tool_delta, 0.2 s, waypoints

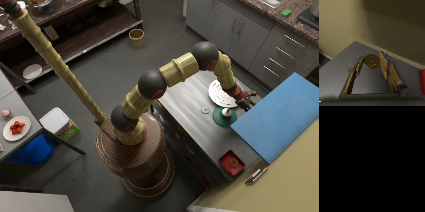R 553 1019 467, 72 52 -45, -43 -17 -89, 52. Base. Camera 1146, -5 88 47, 100 6 0

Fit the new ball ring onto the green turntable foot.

R493511447503500498492 B500500500
